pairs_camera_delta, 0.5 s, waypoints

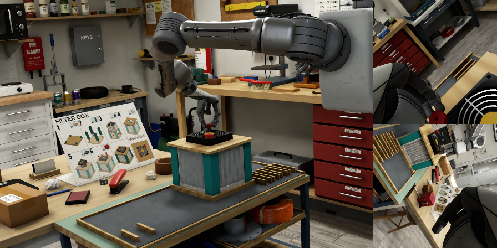R 522 -219 2177, -33 74 58, -77 14 -62, 25, tips 14 22 134, 16 80 135, 7 47 80, -11 43 71. L 85 0 1817, 7 98 21, -86 16 -48, 19, tips 16 -33 134, 26 -68 135, 7 -68 135, -11 -44 63. Base. Camera 617, -7 -98 -21

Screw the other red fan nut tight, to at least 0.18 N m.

R: position x=+0 y=+0 z=+1 grip=+1 thumb thumb_x=+0 thumb_y=+0 thumb_z=+0 index index_x=+0 index_y=+0 index_z=+0 middle middle_x=+0 middle_y=+0 middle_z=+0 ring ring_x=+0 ring_y=+0 ring_z=-1 | L: position x=+0 y=+0 z=+3 rotation rx=+4.3 ry=+58.0 rz=+12.5 grip=-15 thumb thumb_x=+2 thumb_y=-20 thumb_z=-7 index index_x=-2 index_y=+11 index_z=-3 middle middle_x=+0 middle_y=+10 middle_z=-4 ring ring_x=+0 ring_y=-3 ring_z=-3 | base forward=+0 left=+0 turn_left=+0.0
